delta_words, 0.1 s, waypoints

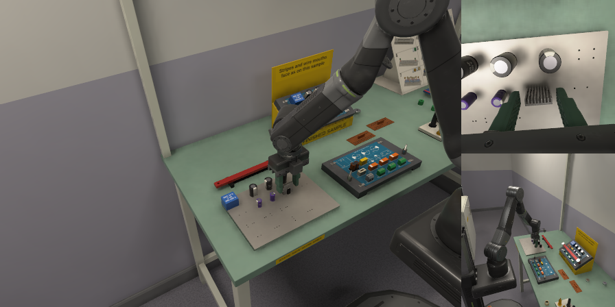R 119 662 682, 0 100 0, 88 0 47, 48. Base. Camera 693, -5 61 79, 100 8 0

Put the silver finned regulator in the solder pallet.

R right 0 tipaway 0 close 48 B500500500
